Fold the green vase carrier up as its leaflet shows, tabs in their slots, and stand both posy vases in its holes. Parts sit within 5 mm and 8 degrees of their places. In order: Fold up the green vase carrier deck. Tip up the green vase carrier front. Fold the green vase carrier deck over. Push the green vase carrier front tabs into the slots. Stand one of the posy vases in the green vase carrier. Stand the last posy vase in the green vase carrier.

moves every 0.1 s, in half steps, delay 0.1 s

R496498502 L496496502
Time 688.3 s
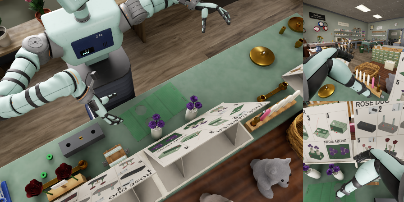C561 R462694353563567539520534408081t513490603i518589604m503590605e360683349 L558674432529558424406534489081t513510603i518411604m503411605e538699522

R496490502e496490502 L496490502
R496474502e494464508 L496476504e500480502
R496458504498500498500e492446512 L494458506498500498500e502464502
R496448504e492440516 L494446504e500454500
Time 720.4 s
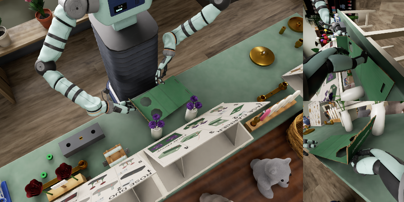C561 R465769398543554572577520439000t528565580i524593602m504534553e371720421 L514761428537568437582508557033t560444581i517391591m503407606e571683482

Lt491487492i501500500m500492494
Lt496504504i495518514m500516509
Lt493519511i492545523m500557512
Lt484530511i494566517m501581485
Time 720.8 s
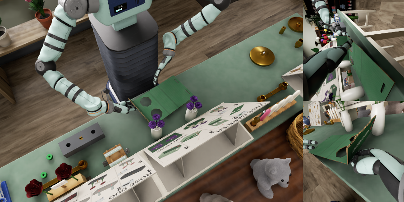C561 R465769398543554572577520439000t528565580i524593602m504534553e371720421 L514761428537568437582508557019t551415563i520387589m503380594e571683482

Lt474537503i498559506m502566462
Lt475530496i501536498m502532460
Lt483520494i501514497
Lt491509497i500505499
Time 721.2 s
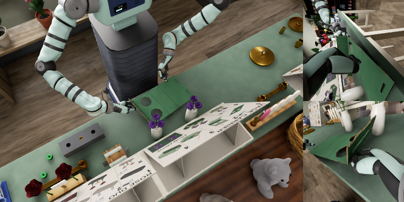C561 R465769398543554572577520439000t528565580i524593602m504534553e371720421 L514761428537568437582508557000t527451572i514454606m505462569e571683482

Lt495504497
L496508506500496500500i500503499
L490526510500490500500
L488534510500488500500t499501499
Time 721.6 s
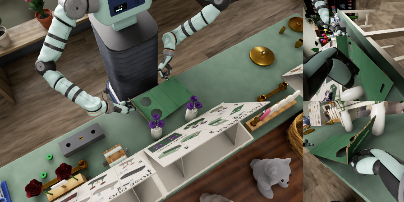C561 R465769398543554572577520439000t528565580i524593602m504534553e371720421 L513762428538568437581508558000t519462569i514459605m505463563e571685482

L494530508e490536496
L498522504e492520496
L500518502e494516498
L502514500e494510498
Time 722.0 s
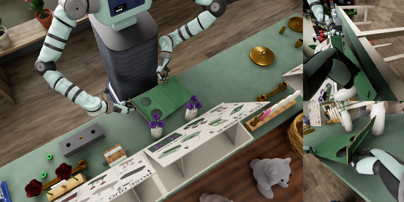C561 R465769398543554572577520439000t528565580i524593602m504534553e371720421 L512769429541568440578508562000t518462568i514460604m505463563e569693481

hold
hold
Ri501500499
hold
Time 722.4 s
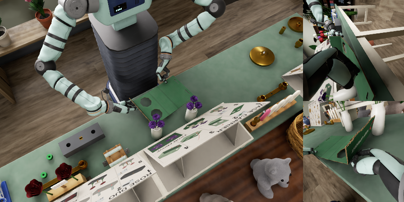C561 R465769398543554572577520439000t528565580i524593602m504534553e371720421 L512770429541568439578508562000t518463568i515461604m505463563e568694481

Le506522518
Ri501500500 L502508502i500498501e519550548
Ri501499501 Le521568568
L502508504e516574576
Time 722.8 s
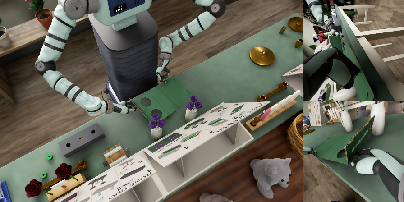C561 R465769398543554572577520439000t528565580i524592601m504534553e371720421 L512770429542568439578508562000t518463568i515462604m505463563e570698486

L502506504500500502500i499497501e506574576
Ri501500500 Le496574576
Ri500501500 Li500497501e486574574
Le477574572
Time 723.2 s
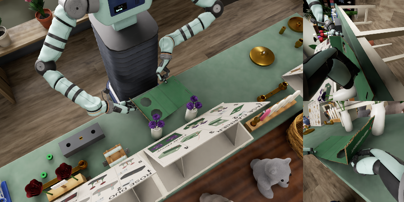C561 R465769398544554572577520439000t528565580i524592602m504534553e371720421 L512770429541568439578509563000t518463568i515461604m505463563e573714502

Le475560557
Ri501501499
Ri501499500 Li500497501
Ri501500499
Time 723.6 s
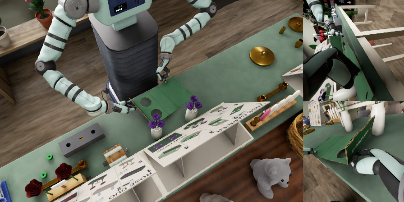C561 R465769398544554572577520439000t528565580i524593602m504534553e371720421 L512770430541568439578509562000t518463568i514460605m505463563e569725513

Ri501500500
R500496502
R502478502500494500500
R504454502500488500500
R508436510498490502500i500499500
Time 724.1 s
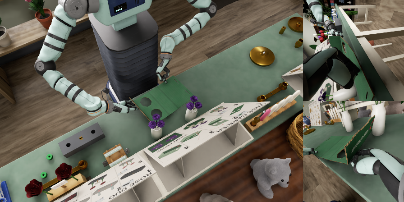C561 R465767398542554573578520440000t528565580i524593602m504534553e371719420 L512770429541568439578509562000t518463568i514460605m505463563e569725513

R512428522496494504500
R519426534496496504500
R523428540496498504500
R531434545496500504500
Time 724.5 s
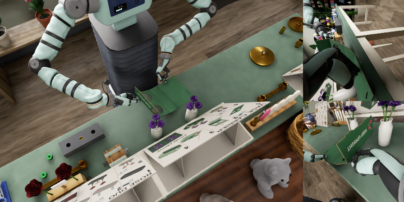C561 R468752402537557574580521444000t528565580i523593601m504534553e369710416 L512770429541568439578509562000t518463568i514460605m505463563e569725513

R539438547496500504500i502498501 Li499496501
R547446549496498504500
R553454551496498504500 L502506500
R557464551496500504500
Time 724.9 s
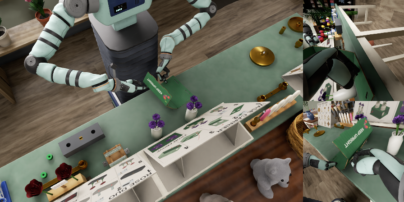C561 R476740412535561572579522443000t528565580i524592602m504534553e371702411 L512770430541568439578509562000t518463568i514460604m505463563e569725513

R561472553496500504500 Li499495502
R563482555496498504500
R565492555496500506500i501500500
R563502555496500506500 Li500497501
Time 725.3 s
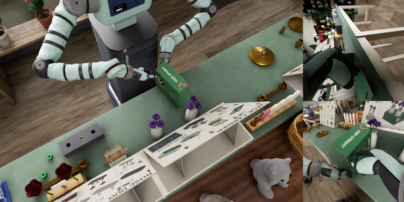C561 R490734423532564570579523443000t528565580i524591602m504534553e383701404 L512770430541568439578509562000t518463568i514460605m505463563e569725513

R559512551494500504500 Li499495501
R555520547494500504500
R549524543496500504500
R543526537i500501500 Li500497501
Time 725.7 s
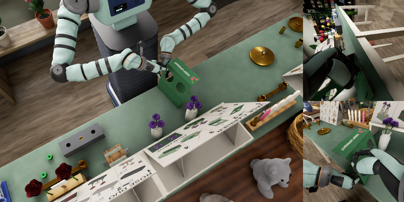C561 R503737434529568567578525442000t528565580i525592602m504534553e400706402 L512770430541568439578509562000t518463568i514459605m505463563e569725513

R535528531498500502500 Li500498501
R531524527498500502500
R529516525
R526510523498500500500i501501499 Li500499500
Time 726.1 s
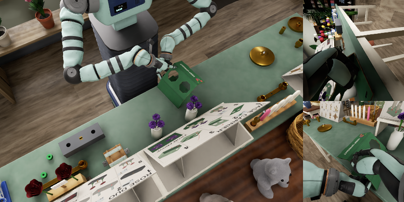C561 R512743441528569567577526441000t528565580i524593602m504534553e410712404 L512770430541568439578509562000t518463568i514458605m505464562e569725514

R524508524498500502500 Li500499500
R520512520 Li501500500m500499501
R518518516498500502500i499499500
R516520514i498499501 Li500501500m500499501
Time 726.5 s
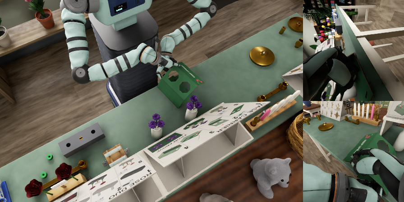C561 R518746446527570566577526441000t528565580i526594601m504534553e418714406 L512770430541568439578509562000t518463568i514458605m505464562e569725514

R514520514i498499501 Li500501499
R506510508494500506500m500500501 Li501502499
R498500498486500516500 Li501503499m499498501
R494494496482500520500 Li501505498
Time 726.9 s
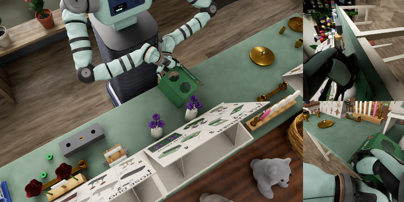C561 R521750448525573564576526440000t528565580i524593602m504534553e422716408 L512770430541568439578509562000t518463568i514457605m505464562e569725514

R492494494482500520500 Li501506498
R492494494482500522500 Li501507498m500499501
R494496496482500522500 Li501508497
R494498498482500522500
